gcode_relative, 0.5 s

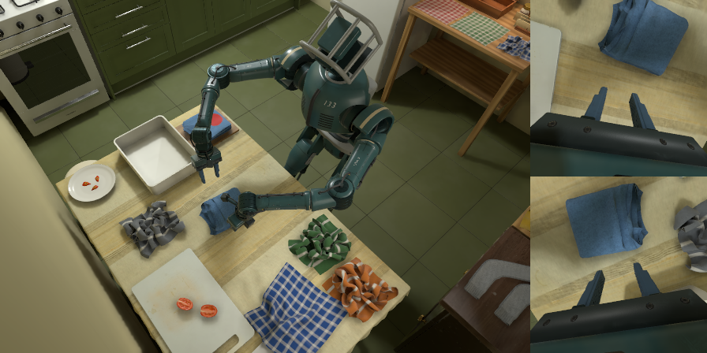R 564 -118 887, 9 22 -97, 99 -9 7, 52. L 596 132 891, 4 -23 -97, -100 -9 -2, 40. Base. Camera 952 732 2180, -36 -45 -82, -79 61 1

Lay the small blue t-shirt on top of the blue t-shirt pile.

T1 G91 G1 X-31.1 Y28.9 Z1.4 A-3.9 B-1.8 C-0.7 S51.9
T2 G91 G1 X-36.7 Y53.2 Z13.8 A0.9 B0.8 C15.6 S40.5
